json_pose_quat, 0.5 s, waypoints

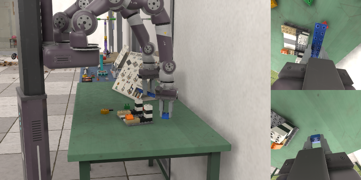R 403 -302 63, -1 0 -100, 71 -70 -1, 31. L 429 -82 119, 0 -1 -100, 100 2 0, 31. Base. Camera -315 -1480 480, 42 88 -22, 90 -43 0
{"right": {"position": [0.403, -0.302, 0.063], "rotation": [0.003, -0.922, -0.386, 0.006], "gripper": 0.031}, "left": {"position": [0.429, -0.082, 0.119], "rotation": [0.002, 0.700, 0.714, -0.004], "gripper": 0.031}, "base": [0.000, 0.000, 0.000]}

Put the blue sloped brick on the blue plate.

{"right": {"position": [0.397, -0.303, 0.065], "rotation": [0.000, -0.923, -0.386, 0.002], "gripper": 0.001}, "left": {"position": [0.423, -0.083, 0.122], "rotation": [0.003, 0.701, 0.713, -0.001], "gripper": 0.000}, "base": [-0.044, -0.001, -0.116]}
